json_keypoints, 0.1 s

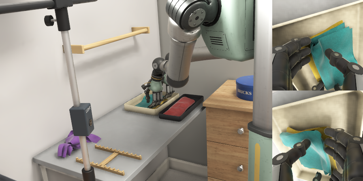R 708 -44 809, 28 16 -95, -89 -32 -32, 28, tips 0 -23 145, 23 22 147, 0 22 146, -23 22 146. L 649 72 806, 28 14 -95, 95 11 29, 28, tips 0 24 145, 23 -22 147, 0 -22 146, -23 -22 146. Base. Camera -725 852 1393, 85 -43 -31, -48 -87 -9
{"right": {"points": [674.8, -63.4, 922.6, 729.6, -36.2, 816.5, 686.7, -51.3, 801.4], "thumb": [0.0, -23.4, 145.0], "index": [23.0, 21.9, 146.6], "middle": [0.0, 22.2, 146.4], "ring": [-23.0, 21.8, 146.5]}, "left": {"points": [616.1, 54.6, 920.5, 671.9, 74.7, 813.4, 626.4, 69.2, 799.4], "thumb": [0.0, 23.8, 144.7], "index": [23.0, -22.1, 146.7], "middle": [0.0, -21.7, 146.4], "ring": [-23.0, -22.0, 146.5]}, "base": [0.0, 0.0, 0.000]}

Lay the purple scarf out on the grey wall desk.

{"right": {"points": [675.0, -65.1, 934.4, 730.2, -37.8, 828.5, 686.3, -53.3, 813.0], "thumb": [0.0, -24.0, 144.4], "index": [23.0, 22.6, 146.4], "middle": [0.0, 22.7, 146.5], "ring": [-23.0, 21.3, 146.4]}, "left": {"points": [615.3, 55.4, 932.4, 670.8, 75.3, 825.2, 625.1, 71.4, 811.5], "thumb": [0.0, 24.1, 145.0], "index": [23.0, -21.6, 146.7], "middle": [0.0, -21.6, 146.4], "ring": [-23.0, -21.9, 147.0]}}
